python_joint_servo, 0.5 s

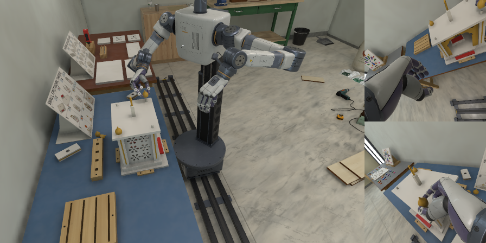R joints 39 23 -46 118 22 -66 97, 554 43 282, 18 81 -56, 97 -24 -3, 11, tips 16 29 124, 15 65 125, 7 45 63, -11 43 56, -22 42 51. L joints 68 84 -56 113 87 -66 9, 501 381 327, 0 0 -100, -94 34 0, 32, tips 15 -23 124, 21 -70 126, 4 -70 125, -13 -70 121, -27 -73 109. Torso joints 765. Base. Camera 1185 823 895, -59 -51 -63, -64 77 -1
right.servo_j([0.673, 0.394, -0.801, 2.053, 0.381, -1.151, 1.692])
right.gripper.move(0.011)
right.move_thumb(0.016, 0.029, 0.124)
right.move_index(0.015, 0.065, 0.125)
right.move_middle(0.007, 0.045, 0.063)
right.move_ring(-0.011, 0.043, 0.056)
right.move_little(-0.022, 0.042, 0.051)
left.servo_j([1.179, 1.463, -0.970, 1.966, 1.516, -1.145, 0.154])
left.gripper.move(0.032)
left.move_thumb(0.015, -0.023, 0.124)
left.move_index(0.021, -0.070, 0.126)
left.move_middle(0.004, -0.070, 0.125)
left.move_ring(-0.013, -0.070, 0.121)
left.move_little(-0.027, -0.073, 0.109)
torso.move(0.765)
base.move(0.000, 0.000, 0.000)

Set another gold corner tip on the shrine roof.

right.servo_j([0.620, 0.383, -0.802, 2.054, 0.298, -1.119, 1.728])
right.gripper.move(0.000)
right.move_thumb(0.018, 0.056, 0.114)
right.move_index(0.019, 0.038, 0.114)
right.move_ring(-0.010, 0.043, 0.056)
right.move_little(-0.021, 0.041, 0.052)
